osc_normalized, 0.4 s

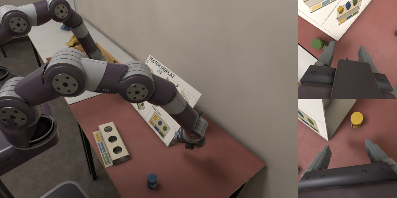R 537 -440 905, 38 24 -89, 54 -84 1, 90. L 559 63 913, 29 -43 -85, -94 -30 -17, 64. Base. Camera -4 -692 1586, 58 53 -63, 70 -71 5

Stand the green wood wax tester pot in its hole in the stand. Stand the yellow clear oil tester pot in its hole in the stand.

[0.414, -0.005, -0.065, 0.030, -0.018, -0.046, -0.91, 0.460, 0.232, -0.065, 0.021, 0.211, 0.272, -0.36, 0.000, 0.000, 0.000]
